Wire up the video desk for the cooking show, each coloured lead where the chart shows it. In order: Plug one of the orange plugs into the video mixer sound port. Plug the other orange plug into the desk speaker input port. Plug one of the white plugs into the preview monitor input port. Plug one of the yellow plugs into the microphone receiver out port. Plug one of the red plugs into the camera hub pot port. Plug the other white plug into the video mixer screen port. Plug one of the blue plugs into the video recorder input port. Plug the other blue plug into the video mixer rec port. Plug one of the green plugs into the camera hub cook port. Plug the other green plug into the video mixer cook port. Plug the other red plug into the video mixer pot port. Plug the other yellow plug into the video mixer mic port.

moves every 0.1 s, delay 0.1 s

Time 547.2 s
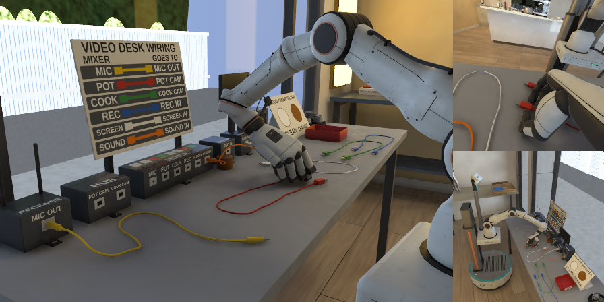C514 R553594532532590528566501425013t525543654i525591656m509562606r486557593l470556584e559497458

Ri500496500
Ri500496501
Rt499502501i500496501
Ri501496500
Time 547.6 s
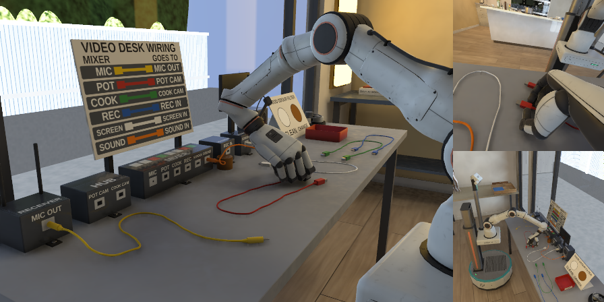C514 R553594532532590528566501425006t525547654i525586656m509562605r486557593l470556584e559497458

Rt500503500i501495500
Rt500503500i501495500
Rt500502499i500497499
Rt500509496i501491495m500500496r500500497l500500497
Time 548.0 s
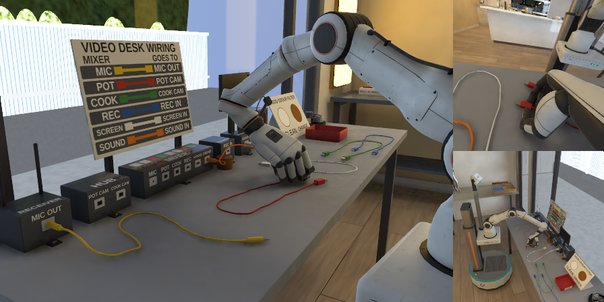C514 R553594532532590528566501425003t525548655i526582657m509562605r486557593l470556584e559497458

Rt502517492i503485491r500500496
Rt502518491i504483490m500500495r500500496l501501496
Rt502519491i503482490m500500495r500500496l501501496
Rr500500496
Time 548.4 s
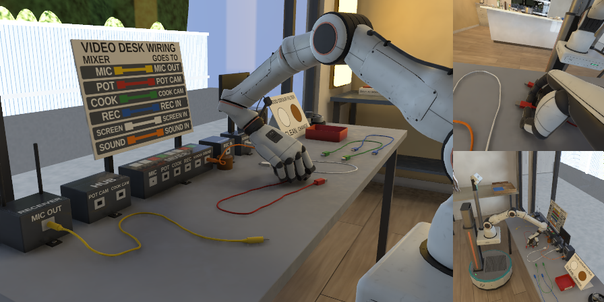C514 R553594532532591528566501425000t525550653i530581656m509562600r486557589l470556580e559497458

Rt502518492m500500496r500501496l500501497
Rm500500496r499501496l500501497
hold
R501494499m500500496r499501496l500501497
